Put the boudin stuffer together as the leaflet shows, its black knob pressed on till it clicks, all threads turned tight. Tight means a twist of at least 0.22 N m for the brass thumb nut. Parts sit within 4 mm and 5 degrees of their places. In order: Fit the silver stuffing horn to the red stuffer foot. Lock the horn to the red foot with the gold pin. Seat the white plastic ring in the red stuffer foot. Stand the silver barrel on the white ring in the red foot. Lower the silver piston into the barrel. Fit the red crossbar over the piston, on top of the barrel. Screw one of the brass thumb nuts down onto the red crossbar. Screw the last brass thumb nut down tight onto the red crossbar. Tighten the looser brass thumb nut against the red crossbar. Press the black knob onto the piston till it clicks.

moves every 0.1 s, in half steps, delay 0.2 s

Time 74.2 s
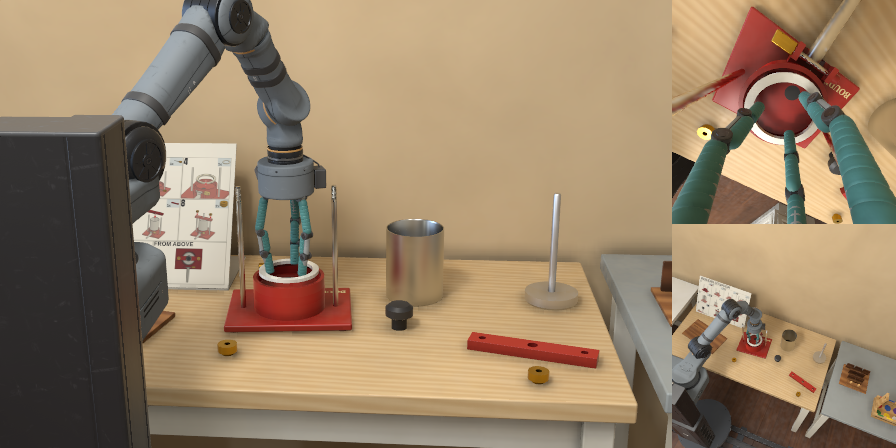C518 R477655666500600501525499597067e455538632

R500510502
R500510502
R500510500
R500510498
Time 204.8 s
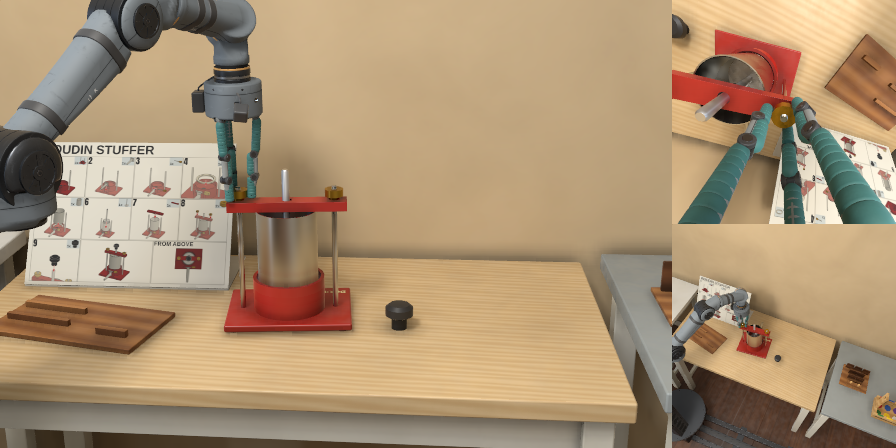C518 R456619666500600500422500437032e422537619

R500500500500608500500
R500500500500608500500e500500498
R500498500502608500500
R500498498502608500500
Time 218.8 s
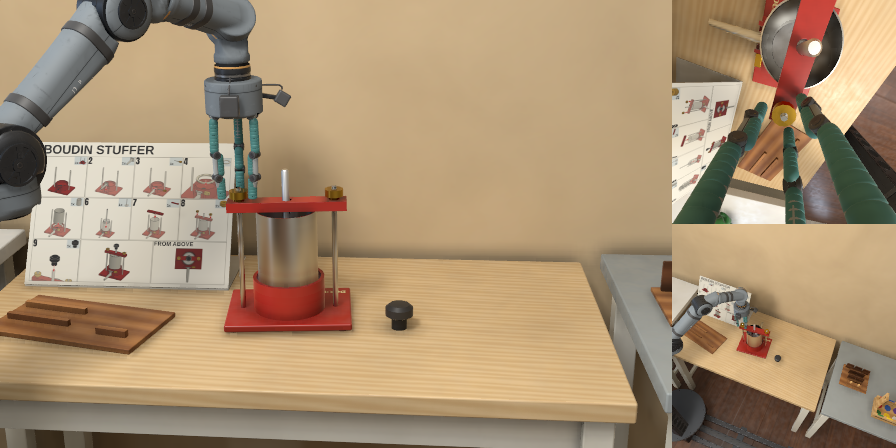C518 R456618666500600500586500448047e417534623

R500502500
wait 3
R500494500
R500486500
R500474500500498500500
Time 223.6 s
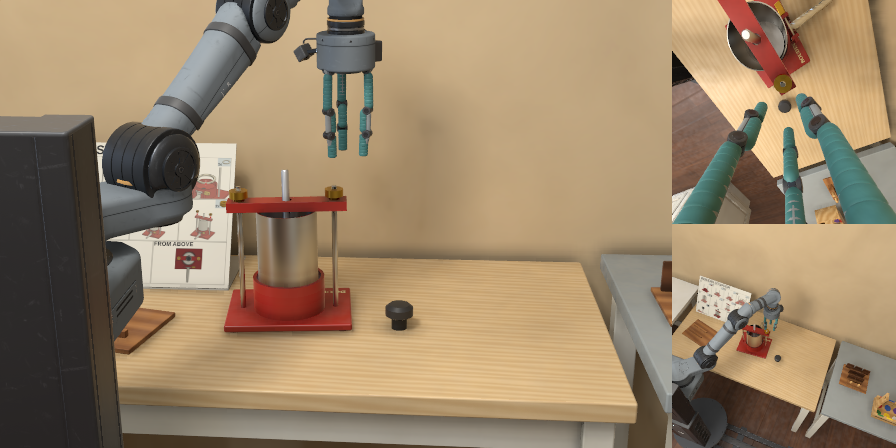C518 R504598663499600500482500598047e469535616

hold
hold
hold
hold
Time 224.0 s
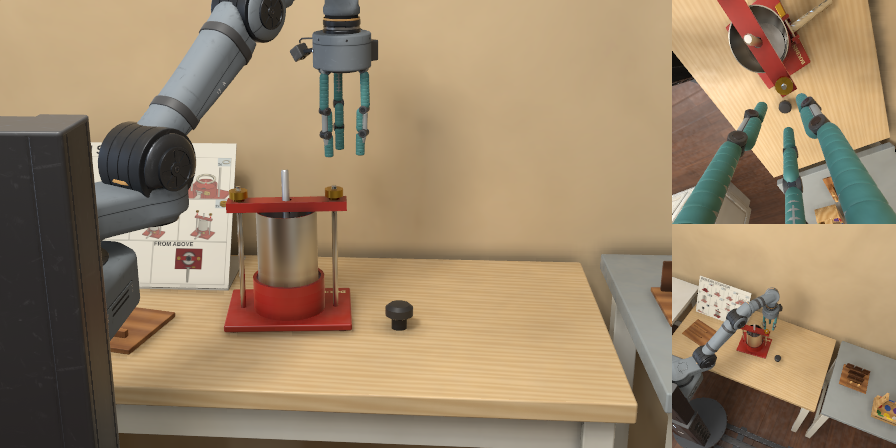C518 R503598663500600500482500598047e468534616

R498502500500490500500
R498506502500478500500
R497510505500462500500
R493512505500448500500
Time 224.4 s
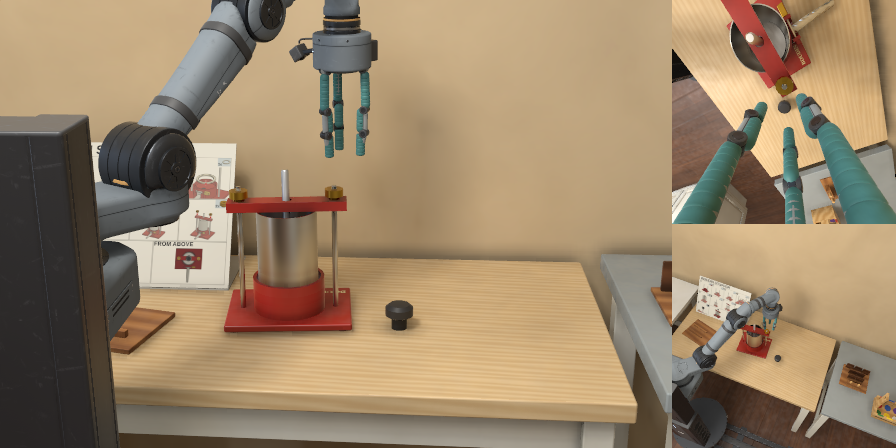C518 R503599663500600500475500597047e468534616

R491514506500438500500
R491514506500436500500
R493514505500436500500
R493516505500434500500
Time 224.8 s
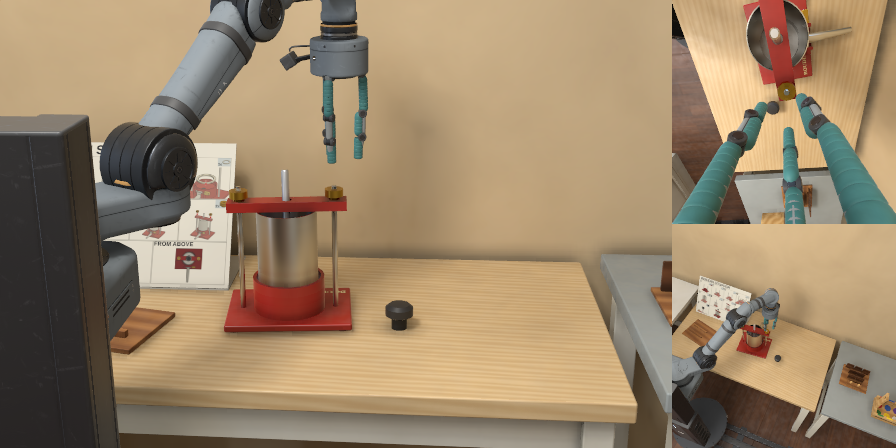C518 R501602665500600500437500577047e468534616

R491514506500436500500
R491512508500442500500
R493508505500458500500
R494508503500472500500
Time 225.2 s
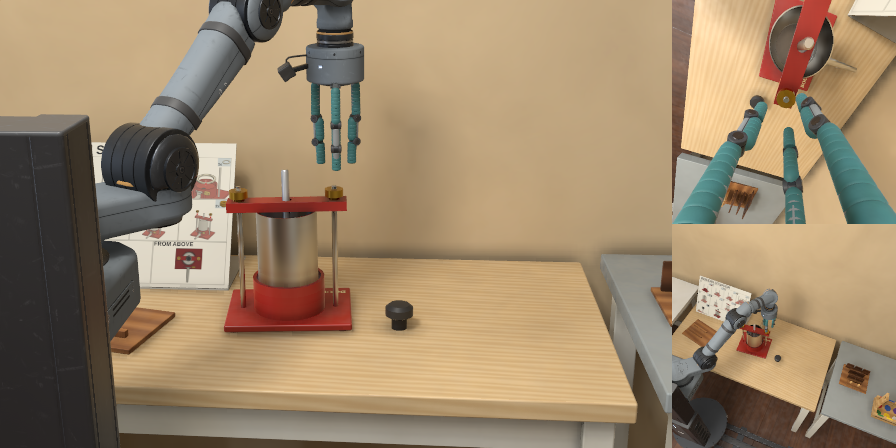C518 R499605666500600500409500540047e467534617

R498504500500486500500
R500500500
hold
hold
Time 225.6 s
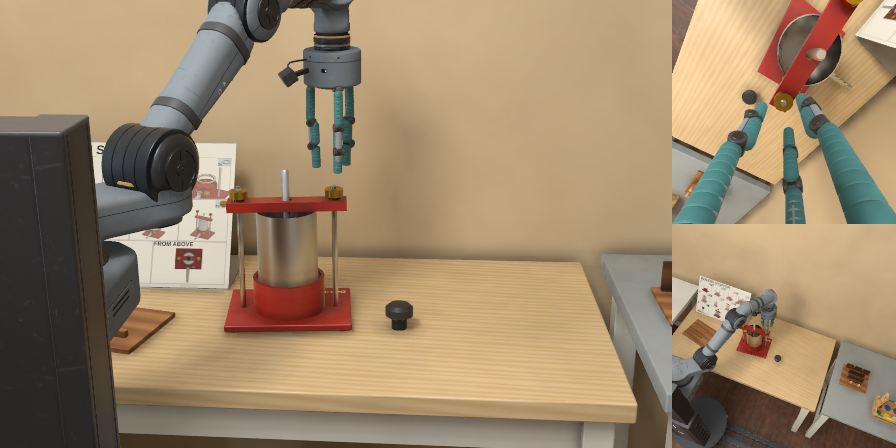C518 R499605666500600500404500528047e467534617

R500508500
R500518500
R500532500
R500540500
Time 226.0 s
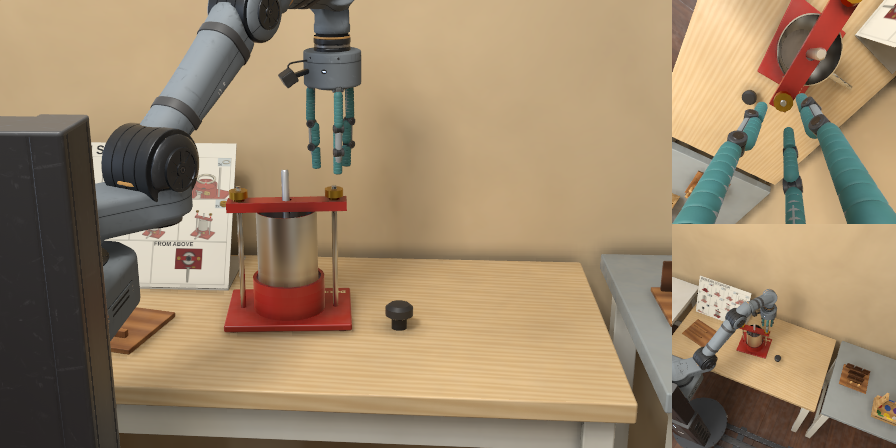C518 R499607666500600500404500528047e467535617

R500542500
R500538500502500498500
R502528500
R500518500
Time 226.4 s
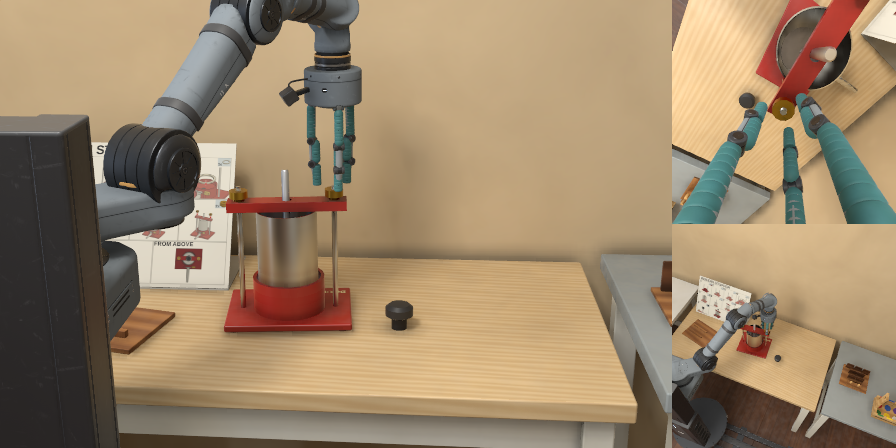C518 R499616666500600500404500528047e468535617

hold
hold
hold
R500500500500500500477
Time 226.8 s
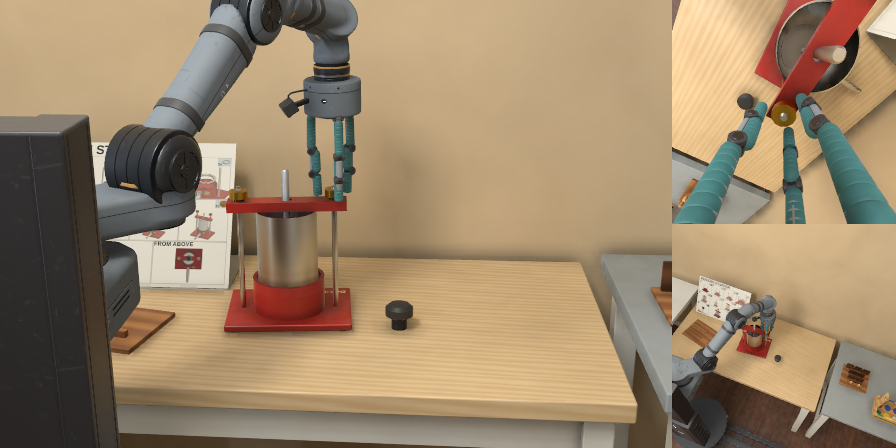C518 R499618666501600500404501528047e468535616

hold
hold
hold
hold
hold
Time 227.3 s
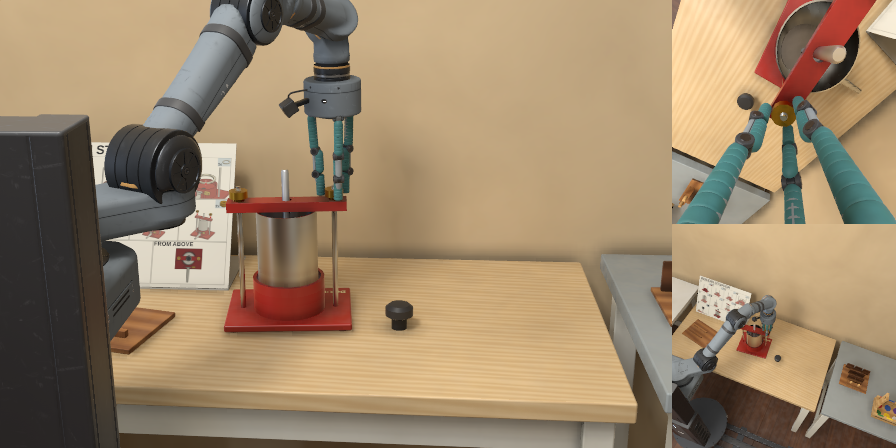C518 R499618666501600500404501528034e468536616

hold
hold
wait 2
R500500500500526500500e504506497
R500500500500554500500
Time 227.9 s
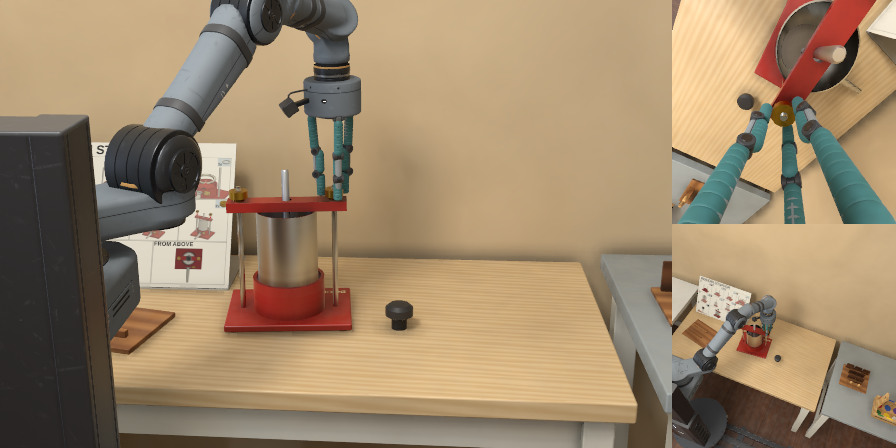C518 R499618666501600500404501528034e468536617

R500500500500566500500
R500500502500562500500
R502500502500548500500
R502500502502532500500
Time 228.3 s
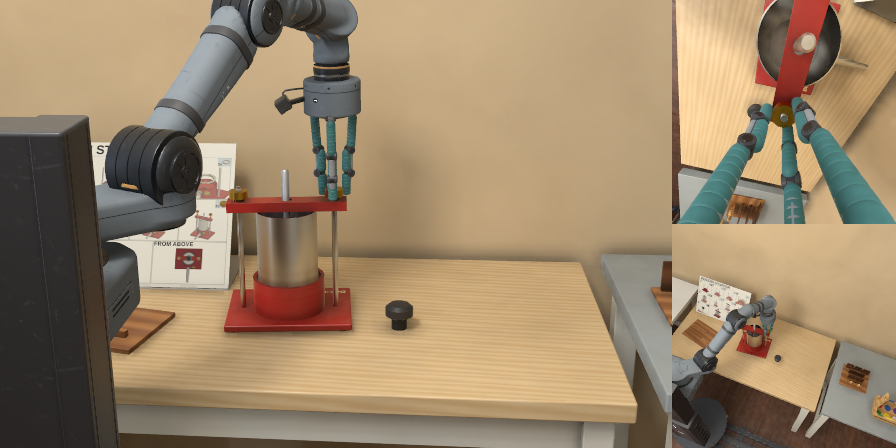C518 R498618666500600499424501565033e468536617

R502500502502524500500
R500500500500498500500
R500500500500490500490
hold
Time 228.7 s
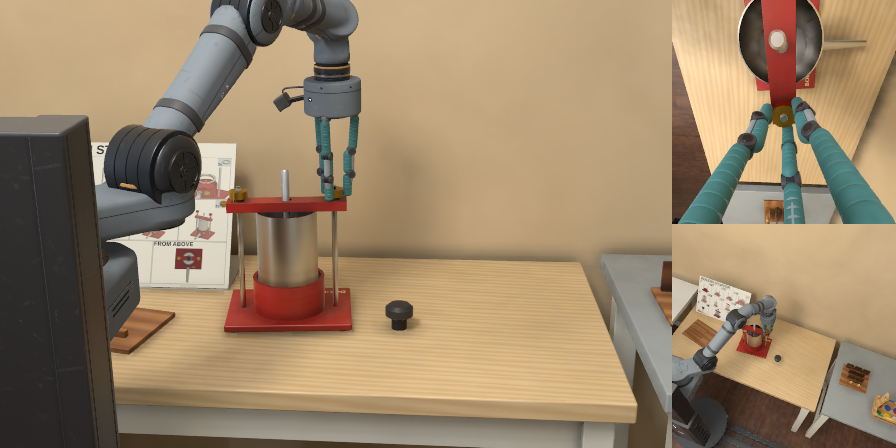C518 R498618666500600500434500575032e468536617

R500500500500498500500
hold
R500500500500500500500
R500500500500516500500
R500500500500538500500
R500500500500554500500
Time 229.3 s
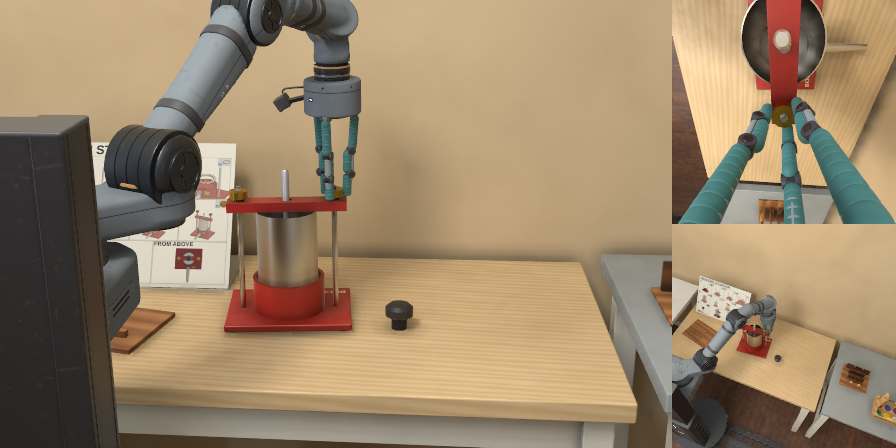C518 R498618666500600500435500576032e468536617

R500500500500556500500
R500500500500556500500
R500500500500556500500
R500500500500556500500
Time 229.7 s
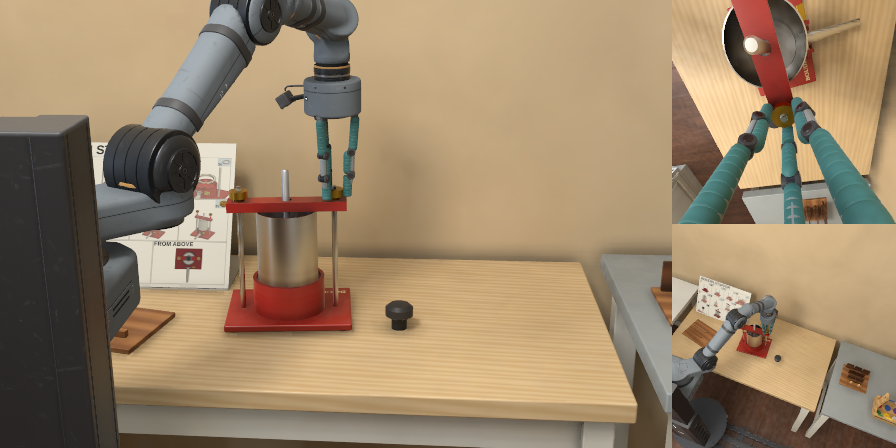C518 R498618666500600500469500595032e467535617

R500500500500554500500
R500500500500538500500
hold
R500500500500506500500
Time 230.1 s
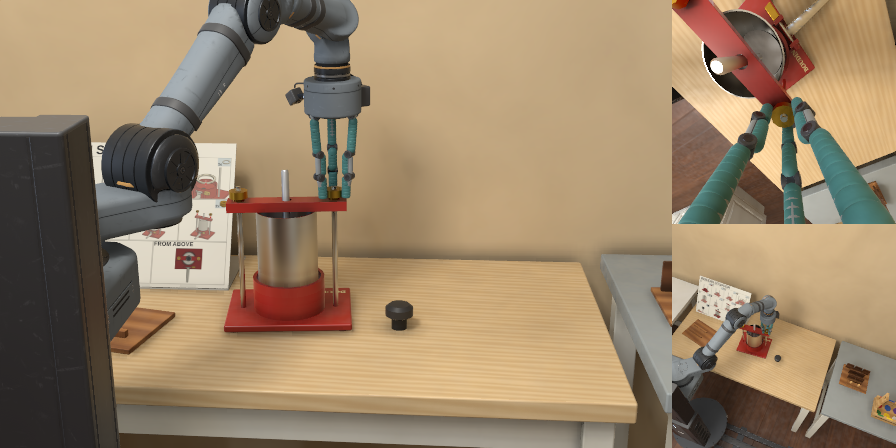C518 R498618666500600500501500600032e467535618

hold
hold
R500500500500502500516
hold
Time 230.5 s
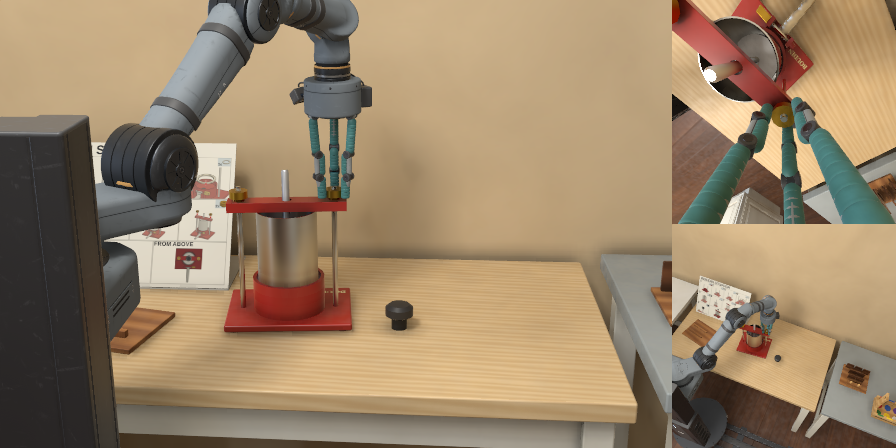C518 R498618666500600500505500600032e467535618

hold
hold
hold
hold
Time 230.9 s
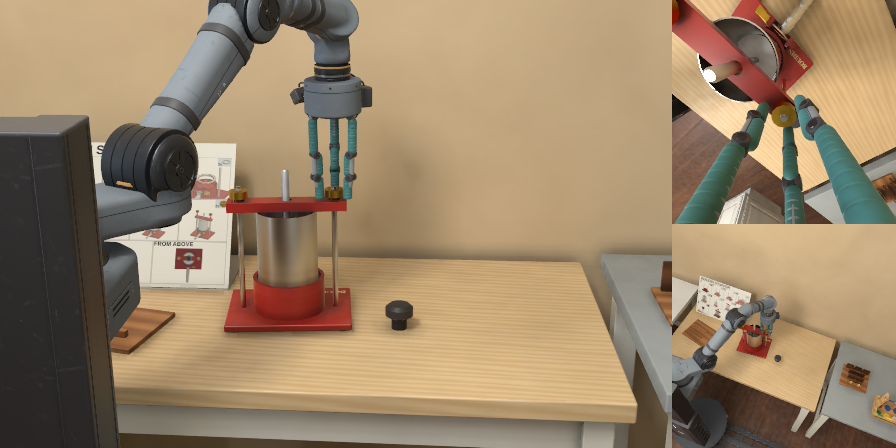C518 R499618666500600500505500600048e467535618

R500494500
R500486500
R500474500
R504464499
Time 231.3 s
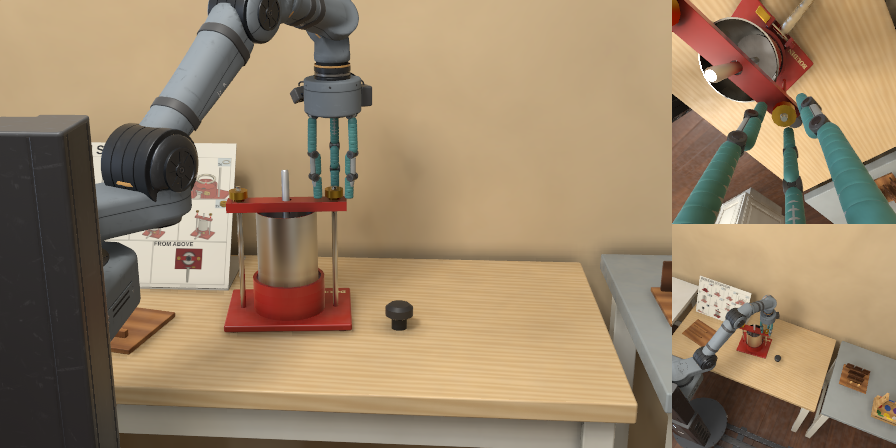C518 R498616666500600500505500600048e467535617

R513458492503504495500
R527460483506508491500
R547472467514510485500
R563492456519512480500
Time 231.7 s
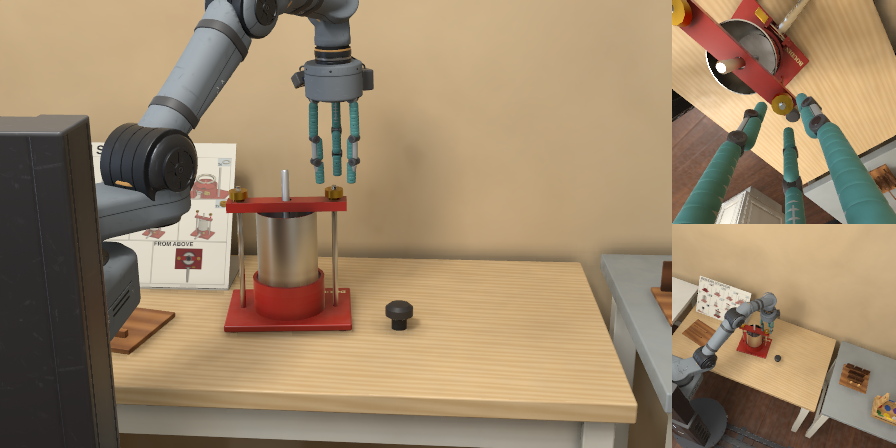C518 R501609665503600502508498600048e466531614

R572520450521514480500e508464421
R570542452519514480500e516480436
R563562458514514485500
R551576466509514492500
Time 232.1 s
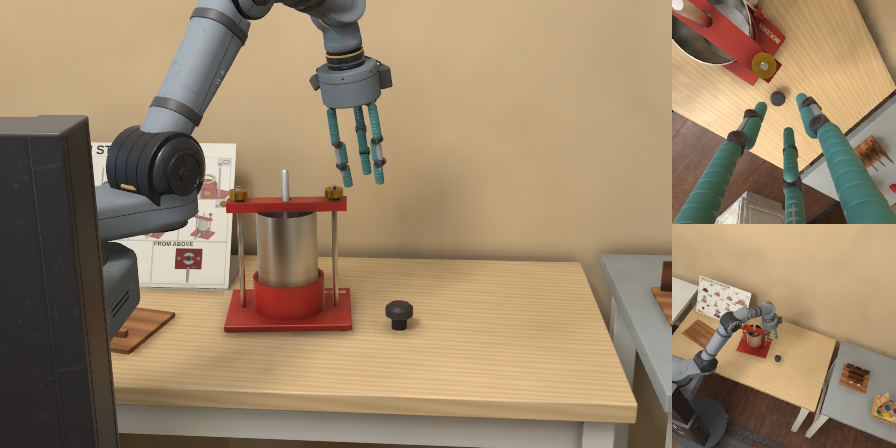C518 R516612655518597515516482597048e467524599

R536588475504514499500
R527594481501514504500
R518594486499514504500
R510590490499512506500
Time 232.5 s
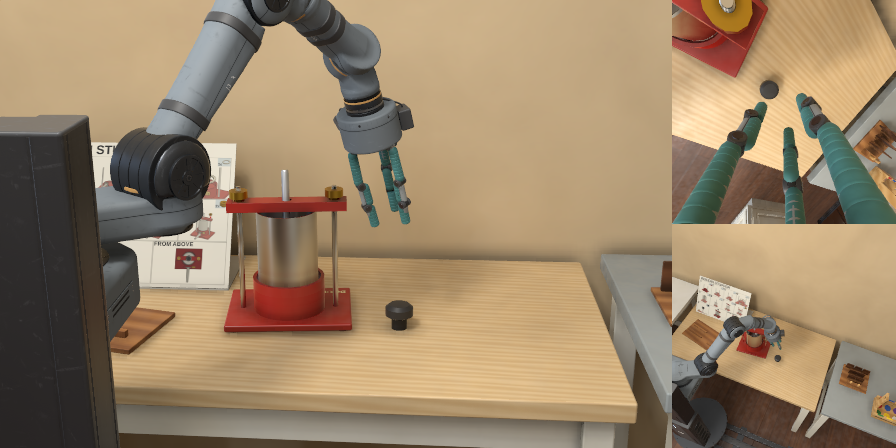C518 R524630649522596516526478594048e474528599

R505568495499508504500
R504544497498506502500
R500520500
hold
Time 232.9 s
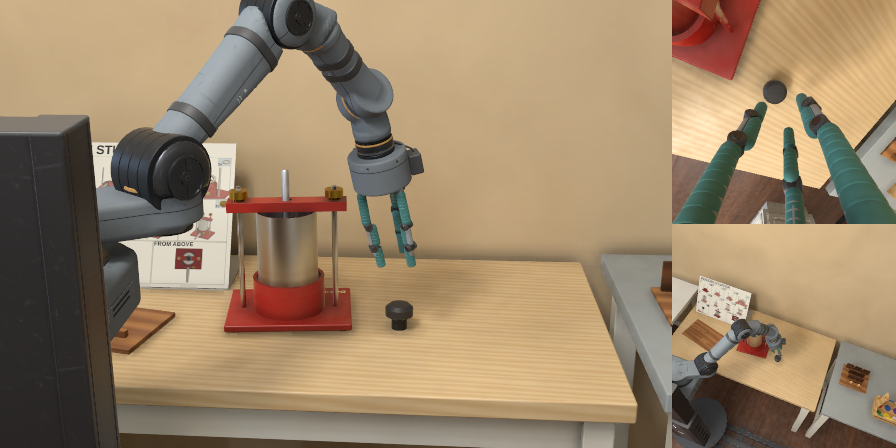C518 R526645647519597514533480592048e480536604

hold
hold
R500514502497500505528
R501528504494500509500
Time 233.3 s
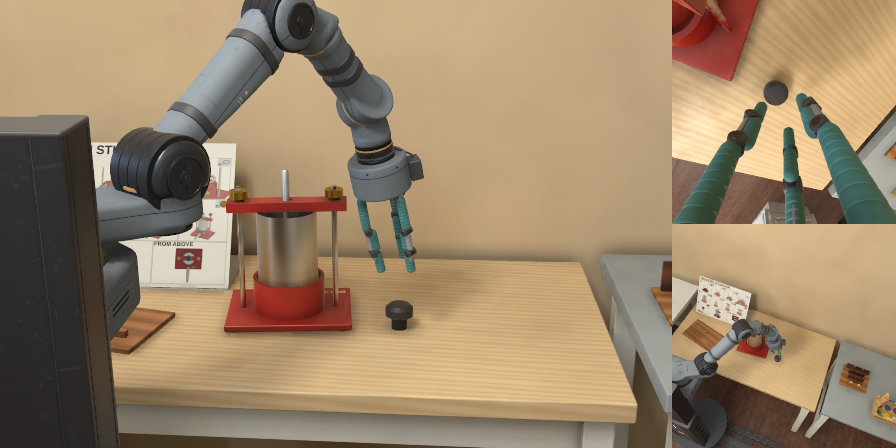C518 R526646647520597514534480592048e480536604

R503550507489500516500
R505564507486502521500
R505572507486502521500
R503570506491500516500
